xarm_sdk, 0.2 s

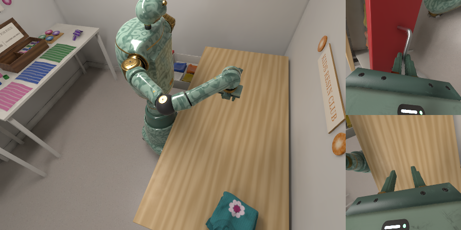R 549 -195 1155, 3 34 -94, 100 -8 1, 40. L -135 447 711, 70 0 -71, -71 0 -70, 10. Base. Camera 562 -883 1894, -27 54 -80, 94 34 -8
right.set_servo_cartesian([548.9, -194.7, 1155.4, 179.6, -20.0, 85.7])
right.set_gripper_position(312)
left.set_servo_cartesian([-134.8, 447.3, 711.4, -135.3, -0.1, -89.9])
left.set_gripper_position(75)
base.move(0.0, 0.0, 0.0)

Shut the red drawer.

right.set_servo_cartesian([549.0, -194.8, 1155.3, 179.6, -20.0, 85.7])
left.set_servo_cartesian([-134.9, 447.5, 711.1, -134.9, 0.3, -90.0])
left.set_gripper_position(0)
